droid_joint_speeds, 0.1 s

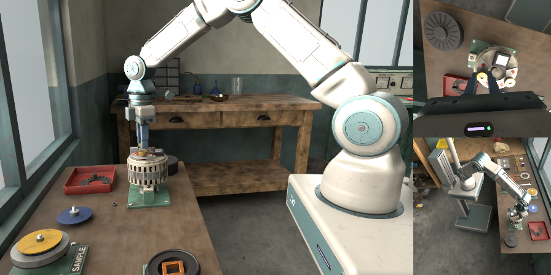R joints 39 43 16 84 -13 55 -52, 575 -290 153, 1 0 -100, -52 85 0, 22. Torso joints 525. Base. Camera 367 554 412, 1 -96 -27, -100 -2 2

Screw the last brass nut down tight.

[-0.31, -0.04, -0.52, 0.01, 0.47, -0.05, 1.86, 1.00, 0.000, 0.000, 0.000, 0.00]
